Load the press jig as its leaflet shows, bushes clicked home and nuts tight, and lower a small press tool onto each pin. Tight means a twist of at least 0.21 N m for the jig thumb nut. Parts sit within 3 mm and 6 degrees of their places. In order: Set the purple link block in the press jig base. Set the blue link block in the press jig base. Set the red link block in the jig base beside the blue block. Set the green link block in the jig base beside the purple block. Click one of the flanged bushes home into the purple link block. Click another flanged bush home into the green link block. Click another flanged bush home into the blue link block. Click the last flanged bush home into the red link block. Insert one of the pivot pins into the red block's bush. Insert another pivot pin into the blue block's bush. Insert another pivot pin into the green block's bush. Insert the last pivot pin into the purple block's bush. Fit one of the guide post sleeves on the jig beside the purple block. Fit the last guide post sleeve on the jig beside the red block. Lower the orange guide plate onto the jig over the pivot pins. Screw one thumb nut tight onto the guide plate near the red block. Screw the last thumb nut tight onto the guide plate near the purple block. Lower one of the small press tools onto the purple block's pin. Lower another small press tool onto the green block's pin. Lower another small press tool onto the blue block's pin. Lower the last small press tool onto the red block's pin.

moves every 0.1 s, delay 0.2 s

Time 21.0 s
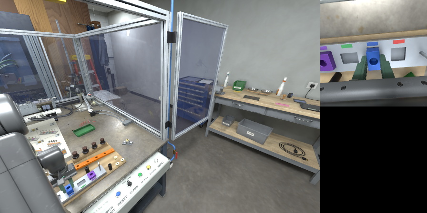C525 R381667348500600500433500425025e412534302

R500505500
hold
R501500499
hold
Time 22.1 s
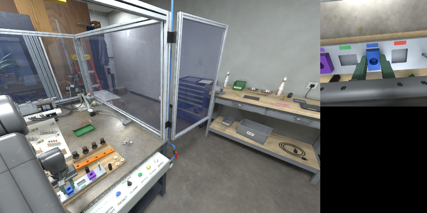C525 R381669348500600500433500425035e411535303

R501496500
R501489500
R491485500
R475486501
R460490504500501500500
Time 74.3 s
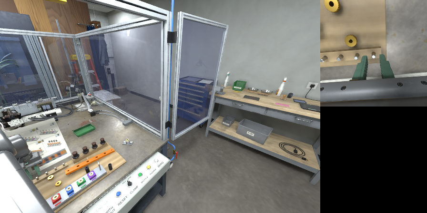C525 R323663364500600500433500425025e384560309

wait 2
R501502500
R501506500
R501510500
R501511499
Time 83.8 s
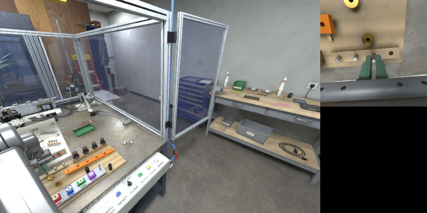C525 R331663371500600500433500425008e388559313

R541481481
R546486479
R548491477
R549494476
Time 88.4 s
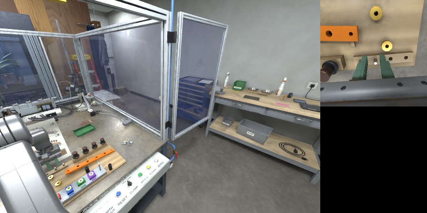C525 R340661377501600500433500425025e392556316

R497502502
hold
hold
R501503499
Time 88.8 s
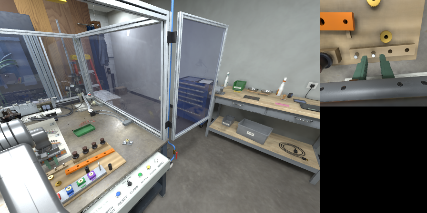C525 R337663379500600500433500425025e390559318

R501506499
R501509499
R501511500
R501510500
R500507500
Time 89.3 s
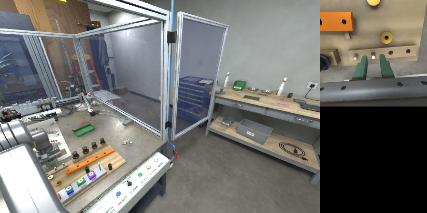C525 R337666379500600500433500425025e390561319

R500503499
R501501499
hold
R501499500500500500475
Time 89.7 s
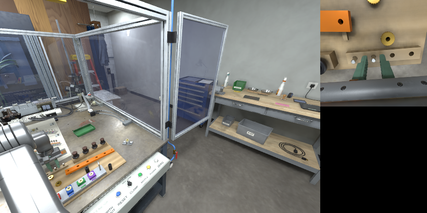C525 R337669379500600500433500425025e389562319

hold
hold
hold
hold
hold
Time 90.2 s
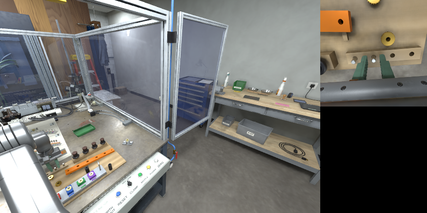C525 R337669379500600500433500425017e389562319

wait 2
R501494499
R501489499
R502484499
R506481497
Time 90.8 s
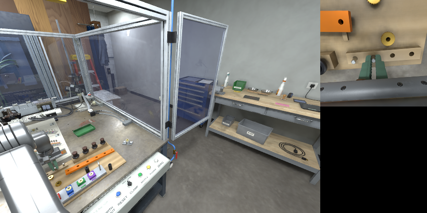C525 R337667379500600500433500425008e390561319

R519478492
R533478487
R543482483
R548487480
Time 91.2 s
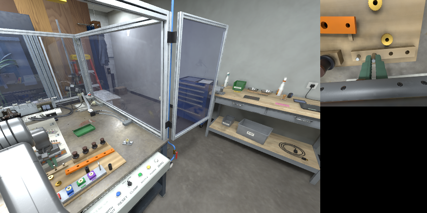C525 R343660377500600500433500425008e396552315

R550491479
R551493480
R551496480
R550498480
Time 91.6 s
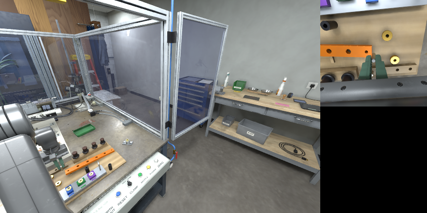C525 R363655369500600500433500425008e409539309

R547500480
R542502482
R531504487
R519505492
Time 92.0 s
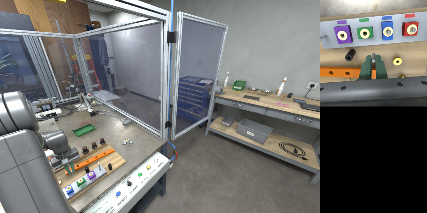C525 R383654361500600500433500425008e420531304

R509503496
hold
hold
hold
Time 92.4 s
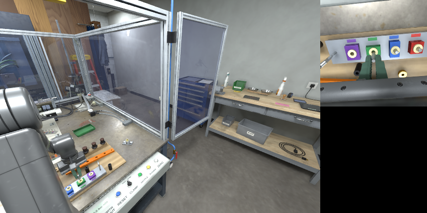C525 R390656358500600500433500425008e422530303

R500503500
R500507500
R501508499
R501506499
R501505499
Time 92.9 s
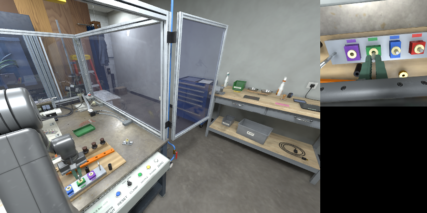C525 R390658359500600500433500425008e420531304

R500505499
R500508499
R501511499
R501510499
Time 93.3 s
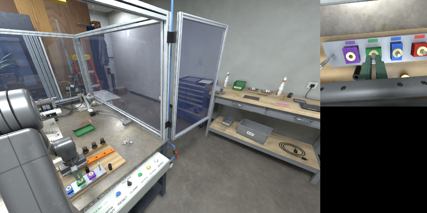C525 R390661359500600500433500425008e419532306

R501506500
R500502500
hold
hold
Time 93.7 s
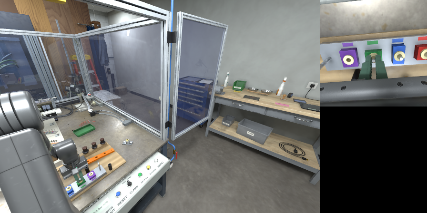C525 R390664359500600500433500425008e417533308

R500501499500500500514
R500501499500500500510
hold
hold
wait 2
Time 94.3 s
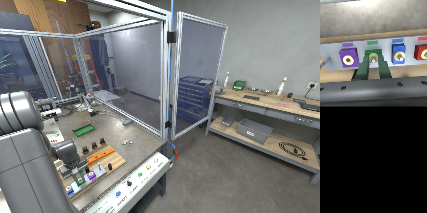C525 R390665358501600500433500425018e417534308

R501496500
R501490500
R493486504
R479486512
R466491520
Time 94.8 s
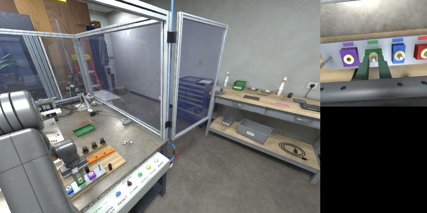C525 R390662359500600500433500425018e418533306

R459495525
R457498527500500501507
R456499527
R456500527
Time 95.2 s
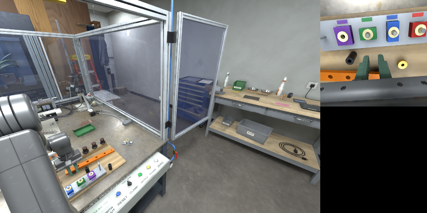C525 R375659368501600500433500425018e410539311

R456501527
R458503527
R461505524
R470506519
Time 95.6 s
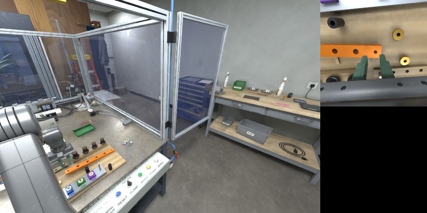C525 R356659380500600499433500425025e400551318

R481507512
R491505506
hold
hold
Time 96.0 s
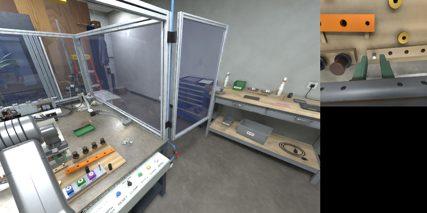C525 R345662387500600499433500425025e394560322

hold
R501503499
R501506499
R501510499
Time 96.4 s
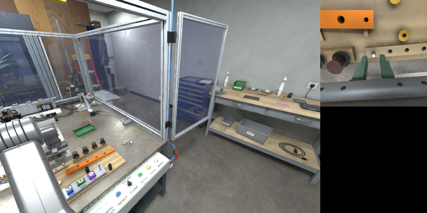C525 R344663387500600500433500425025e394560322

R501511499
R500510500
R500507500
hold
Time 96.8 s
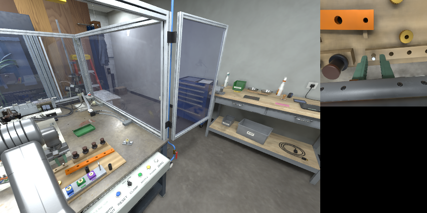C525 R344667387500600500433500425025e393562323

hold
hold
R501500499501501500475
hold
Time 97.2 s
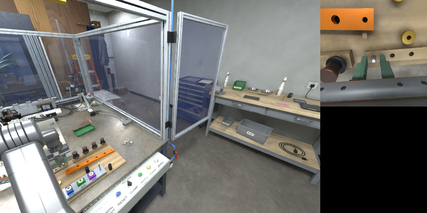C525 R344669387500600500433500425025e392562324

R500499499500500500500
hold
hold
hold
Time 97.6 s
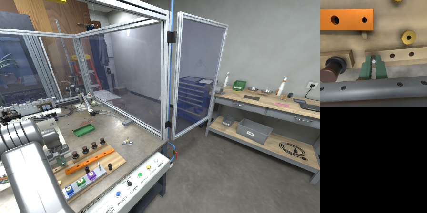C525 R344669387500600500433500426008e392562323

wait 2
R501494500
R501489499
R503483499
R507480497
R520478493
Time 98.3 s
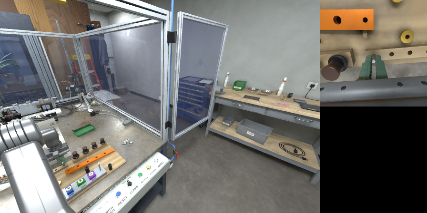C525 R345665387500600500433500426008e394560322

R535479488
R545482484
R550487482
R552492482
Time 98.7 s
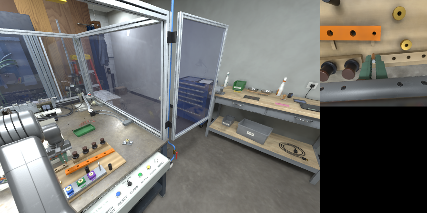C525 R357657383499600500433500426008e403548318

R552494482
R552496482
R551498482
R549500483
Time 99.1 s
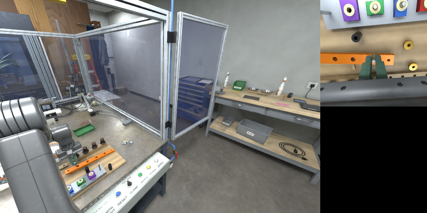C525 R379654375499600500433500426008e415537312

R544502485
R532504489
R520504493
R509503496
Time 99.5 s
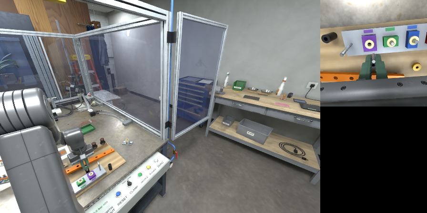C525 R397655370499600500433500426008e424531309

hold
R500499499
hold
R500499499
R500503499
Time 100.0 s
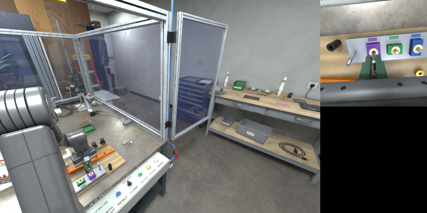C525 R399656369500600500433500426008e425531309

R501507499
R501508499
R501506499
R500505499
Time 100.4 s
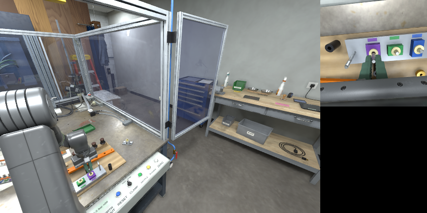C525 R399658369500600500433500426008e424532310

R500506499
R501509499
R501511499
R501509499
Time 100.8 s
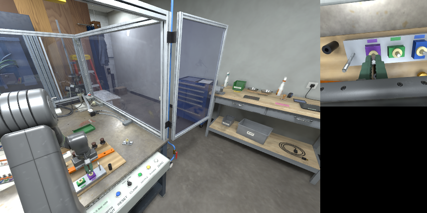C525 R399662369500600500433500426008e423533312

R500506499
hold
R500501499
hold
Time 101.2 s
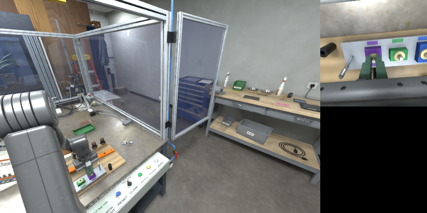C525 R399664369500600500433500426008e422535314

hold
R500501499500500500514
R501501499500500500510
hold
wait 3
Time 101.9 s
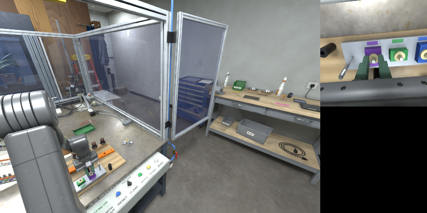C525 R400665369500600500433500426019e422535314

R500496499
R500490499
R501479500
R502466500
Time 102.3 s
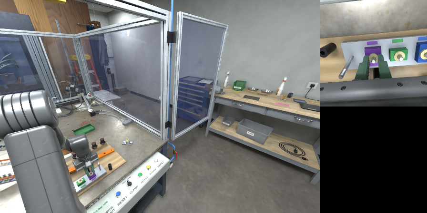C525 R400663369500600500433500426018e422534313

R510461506
R523466515
R534481523
R540498527
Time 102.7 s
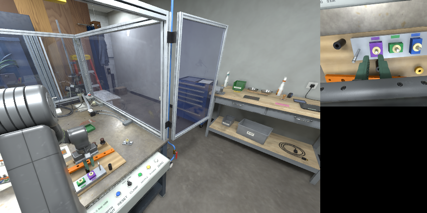C525 R404649372500600500433500426018e430529307

R537515525500500500519
R529527519
R518529511
R508522505
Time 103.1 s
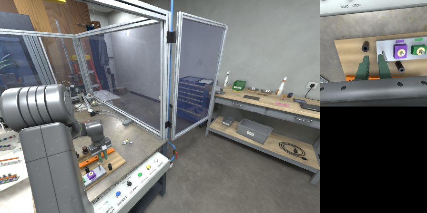C525 R419653382499600500433499426018e434532316

R502512501
R501505499
hold
hold
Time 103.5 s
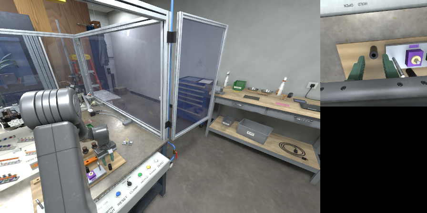C525 R421660384500600500433500426037e433535321

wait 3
R500503498
R500508498
R500512499
R500514499
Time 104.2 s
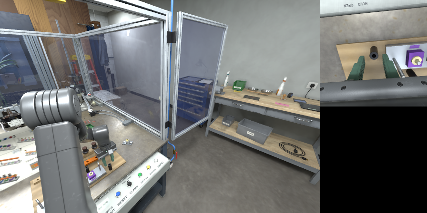C525 R421661384500600500433500426037e432535321

R500513499
R500510498
R500505498
hold
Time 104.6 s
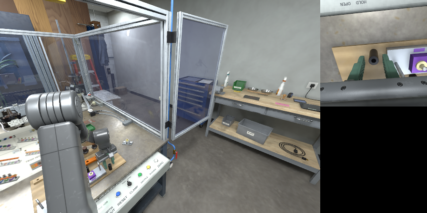C525 R421667384500600500433500426037e431538324

R501499499
R501499499500500500473
hold
hold
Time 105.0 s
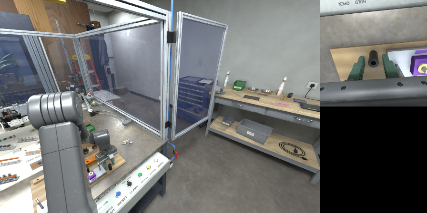C525 R421668384500600500433500426037e431538325

hold
hold
hold
hold
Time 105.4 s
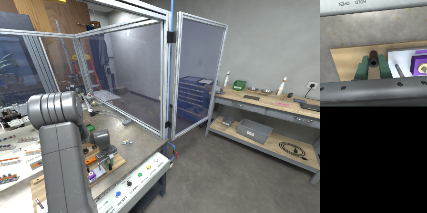C525 R421668383500600500433500426020e431538325

hold
R500494499
R500486499
R498473499
R496463498
R491457495
R486456492
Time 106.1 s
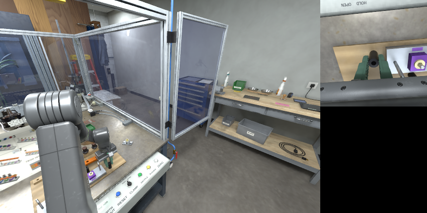C525 R421660383500600500433500426020e433534319

R479462489
R475472488
R478486490
R485497493
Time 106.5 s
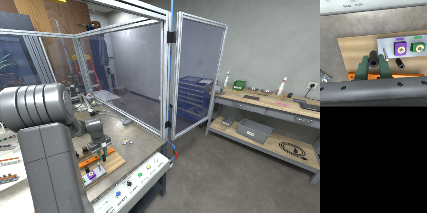C525 R413643380500600500433500426020e434528309

R493501496
hold
hold
hold
